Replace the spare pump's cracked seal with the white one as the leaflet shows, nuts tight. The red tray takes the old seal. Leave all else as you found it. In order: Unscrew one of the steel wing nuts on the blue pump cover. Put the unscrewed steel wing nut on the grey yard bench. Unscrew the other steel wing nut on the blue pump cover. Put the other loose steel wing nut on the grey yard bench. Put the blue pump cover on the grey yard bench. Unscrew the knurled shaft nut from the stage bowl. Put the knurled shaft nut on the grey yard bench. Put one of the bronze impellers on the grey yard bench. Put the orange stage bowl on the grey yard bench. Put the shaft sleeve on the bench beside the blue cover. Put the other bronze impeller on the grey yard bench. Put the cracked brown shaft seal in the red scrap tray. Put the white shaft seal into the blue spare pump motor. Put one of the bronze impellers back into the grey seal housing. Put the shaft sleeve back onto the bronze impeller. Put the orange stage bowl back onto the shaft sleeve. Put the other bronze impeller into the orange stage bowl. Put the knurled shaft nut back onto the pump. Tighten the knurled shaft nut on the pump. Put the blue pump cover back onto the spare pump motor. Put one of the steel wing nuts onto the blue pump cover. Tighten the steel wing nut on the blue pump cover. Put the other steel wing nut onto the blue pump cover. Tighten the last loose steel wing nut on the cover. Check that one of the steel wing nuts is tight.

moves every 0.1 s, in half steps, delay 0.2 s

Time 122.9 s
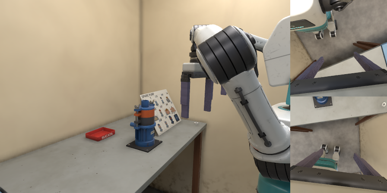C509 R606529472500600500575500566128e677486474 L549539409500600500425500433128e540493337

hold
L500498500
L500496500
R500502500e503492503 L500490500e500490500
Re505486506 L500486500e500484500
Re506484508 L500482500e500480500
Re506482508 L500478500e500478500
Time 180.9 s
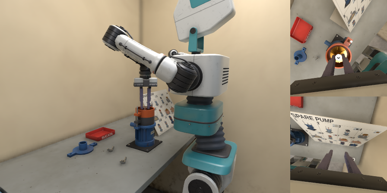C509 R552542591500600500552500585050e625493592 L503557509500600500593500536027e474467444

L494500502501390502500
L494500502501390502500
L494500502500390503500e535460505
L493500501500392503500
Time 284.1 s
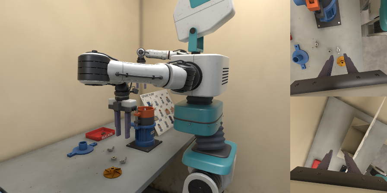C509 R495539601500600500596500472050e569480588 L475584449501600500584500446042e470502376

L471574436
L474564443
L480548457
L488530473
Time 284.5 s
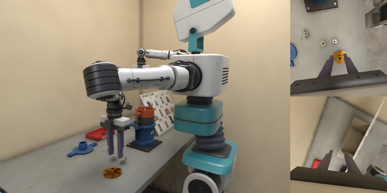C509 R495539601500600500596500472050e569480588 L470598437501600500584500446042e478508365

L496512488
hold
hold
hold
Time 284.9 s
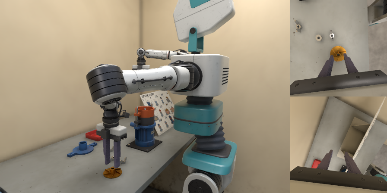C509 R495539601500600500596500472050e569480588 L468602433500600500584500446042e480509363

hold
hold
L500500503
hold
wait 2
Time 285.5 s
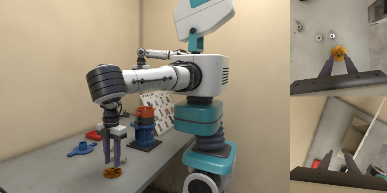C509 R495539601500600500596500472050e569480588 L468602434500600500584500446042e479509364

L500510500
L500520503
L500522503
L498518501
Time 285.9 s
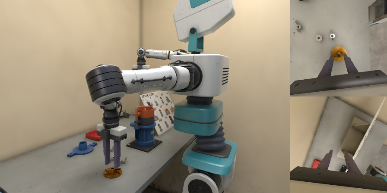C509 R495539601500600500596500472050e569480588 L468604434500600500584500446042e479509365

L500514500
L500510500500500500460e494498508
L500506500500500500460e495496507
L498504501500500500460
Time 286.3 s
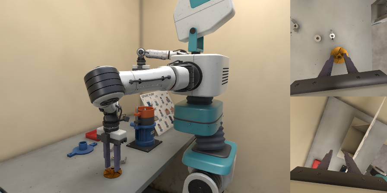C509 R495539601500600500596500472050e569480588 L468607434500600500584500446042e477509366

L500502500
L500500500500500500472
hold
hold
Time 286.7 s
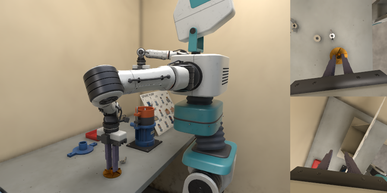C509 R495539601500600500596500472050e569480588 L468608434500600500584500446023e477509366

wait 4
L505478509
L510452518
L514428530
L518412537
L517406540
